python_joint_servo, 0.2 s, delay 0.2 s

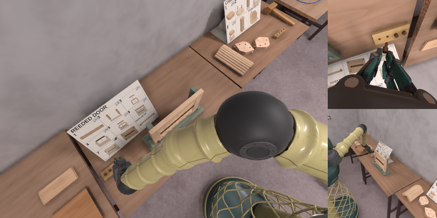R joints 109 -6 27 82 77 34 -24, 910 48 132, 55 -10 -83, 69 61 39, 12. Torso joints 770. Base. Camera 660 -18 952, 19 -34 -92, -90 -44 -3
arm.servo_j([1.900, -0.106, 0.468, 1.425, 1.344, 0.597, -0.417])
arm.gripper.move(0.012)
torso.move(0.770)
base.move(0.000, 0.000, 0.000)

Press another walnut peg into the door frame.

arm.servo_j([1.968, 0.061, 0.569, 1.653, 1.107, 0.655, 0.293])
arm.gripper.move(0.000)
